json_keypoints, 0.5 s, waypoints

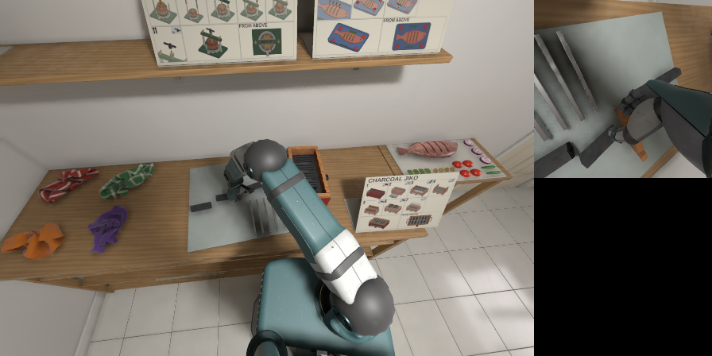R 496 361 96, 51 -35 -79, -45 67 -59, 37, tips 15 21 124, 22 73 125, 4 73 126. Base. Head 7 55. Camera 11 181 953, 57 7 -82, 12 -99 0
{"arm": {"points": [435.3, 403.2, 190.4, 509.1, 342.0, 112.7, 483.4, 380.5, 79.1], "thumb": [15.0, 20.9, 124.0], "index": [21.6, 72.7, 125.0], "middle": [3.8, 73.5, 125.6]}, "base": [0.0, 0.0, 0.000], "head": [0.120, 0.961]}

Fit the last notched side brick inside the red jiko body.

{"arm": {"points": [524.9, 468.5, 210.4, 569.5, 387.6, 128.7, 554.2, 431.8, 96.4], "thumb": [15.2, 20.8, 124.0], "middle": [3.6, 73.2, 125.6]}}
